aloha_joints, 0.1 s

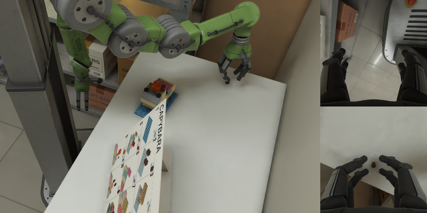R joints -28 35 14 41 135 114 -15, 573 27 864, 1 -14 -99, -100 -8 0, 26, tips 18 -21 147, 18 21 147, -18 21 146, -18 -21 146. L joints -20 -18 -9 34 155 17 -53, -25 262 485, -8 13 -99, -1 -99 -13, 126, tips 18 74 147, 18 -74 147, -18 -74 147, -18 74 147. Torso joints 781. Base. Camera 172 -843 1815, 10 61 -79, 99 -8 6
[-0.353, -0.307, -0.163, 0.596, 2.697, 0.299, -0.929, 1.00, 0.018, 0.074, 0.147, 0.018, -0.074, 0.147, -0.018, -0.074, 0.147, -0.018, 0.074, 0.147, -0.488, 0.617, 0.244, 0.716, 2.350, 1.997, -0.261, 0.21, 0.018, -0.021, 0.147, 0.018, 0.021, 0.147, -0.018, 0.021, 0.146, -0.018, -0.021, 0.146, 0.781, 0.000, 0.000, 0.000]

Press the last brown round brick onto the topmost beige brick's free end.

[-0.354, -0.307, -0.163, 0.595, 2.697, 0.298, -0.928, 1.00, 0.018, 0.074, 0.147, 0.018, -0.074, 0.147, -0.018, -0.074, 0.147, -0.018, 0.074, 0.147, -0.487, 0.661, 0.174, 0.675, 2.399, 1.904, -0.204, 0.21, 0.018, -0.022, 0.147, 0.018, 0.021, 0.147, -0.018, 0.021, 0.147, -0.018, -0.021, 0.146, 0.781, 0.000, 0.000, 0.000]
